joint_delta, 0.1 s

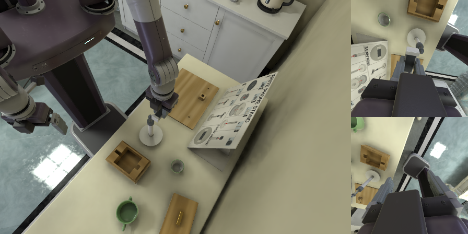R joints 6 9 28 131 0 12 39, 299 -214 1094, 1 0 -100, -71 -70 -1, 94. L joints -12 33 31 81 0 35 -66, 482 100 1057, 1 0 -100, -98 -21 -1, 27. Torso joints 887. Base. Camera 715 -154 1694, -25 38 -89, 72 69 9

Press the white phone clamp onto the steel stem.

R500500500500501500499500 L476500498498507502518473 B500500500
